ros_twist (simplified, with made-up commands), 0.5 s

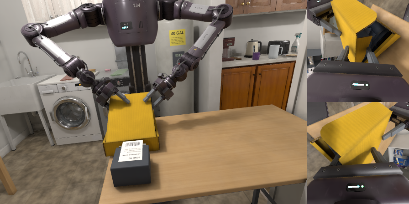R 382 -98 133, 13 68 -72, 33 65 68, 83. L 389 37 140, 18 -78 -60, -35 52 -78, 53. Base. Camera 1169 -1 436, -93 7 -35, 10 99 -8

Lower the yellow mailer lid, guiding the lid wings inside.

right_twist: {linear: {x: -0.004, y: 0.000, z: -0.015}, angular: {x: -0.02, y: -0.07, z: 0.00}}
right_gripper: {position: 0.083}
left_twist: {linear: {x: -0.006, y: 0.010, z: -0.012}, angular: {x: -0.01, y: -0.07, z: 0.00}}
left_gripper: {position: 0.053}
cmd_vel: {linear: {x: 0.000, y: 0.000}, angular: {z: 0.000}}
